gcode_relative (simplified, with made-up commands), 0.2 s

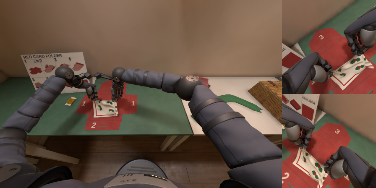R 504 211 92, -42 19 -89, 89 25 -37, 0, tips 16 34 124, 21 47 124, 4 45 124, -12 47 121, -28 49 109. L 496 332 93, -38 -18 -91, -92 9 37, 0, tips 13 -40 124, 21 -50 126, 4 -50 126, -12 -47 121, -28 -49 110. Base. Camera 128 5 580, 66 4 -75, 6 -100 0

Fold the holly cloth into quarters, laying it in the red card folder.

T1 G91 G1 X22.6 Y2.0 Z-18.7 A0.2 B-4.5 C0.0 S0.0
T1 M100 (thumb) 0.9 6.8 -4.1
T1 M100 (index) -0.7 -4.3 -2.1
T1 M100 (middle) -0.2 -1.9 -1.3
T2 G91 G1 X22.9 Y1.5 Z-19.4 A0.1 B-4.1 C0.4 S0.3
T2 M100 (thumb) 1.1 -5.8 -5.0
T2 M100 (index) -1.2 3.9 -2.0
T2 M100 (middle) 0.3 1.6 -0.7
